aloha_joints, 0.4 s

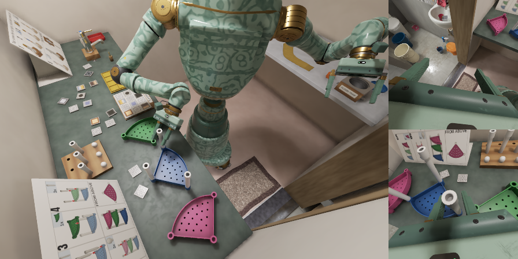R joints 45 40 -75 125 44 -129 -40, 453 -209 123, 72 -32 -62, -41 -91 0, 40. L joints -31 49 74 143 -130 105 -47, 306 442 340, 74 -8 -67, -36 -89 -29, 110. Torso joints 404. Base. Camera 803 -25 754, -56 -6 -83, -15 99 3
[-0.539, 0.851, 1.295, 2.503, -2.267, 1.824, -0.824, 1.00, 0.791, 0.694, -1.308, 2.176, 0.768, -2.251, -0.696, 0.36, 0.404, 0.000, 0.000, 0.000]

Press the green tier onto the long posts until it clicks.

[-0.539, 0.850, 1.293, 2.503, -2.267, 1.823, -0.825, 1.00, 0.789, 0.682, -1.249, 2.219, 0.844, -2.341, -0.689, 0.36, 0.404, 0.000, 0.000, 0.000]
